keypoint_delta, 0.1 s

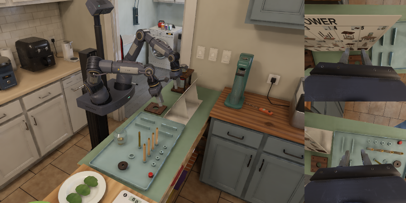R 69 680 1123, 35 93 -9, -25 0 -97, 36. L 204 709 1415, 18 97 -13, -57 -1 -82, 36. Base. Camera 1817, 1 51 86, 100 -2 0

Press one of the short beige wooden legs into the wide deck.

R500500500 L490507446489501503499500495 B500500500
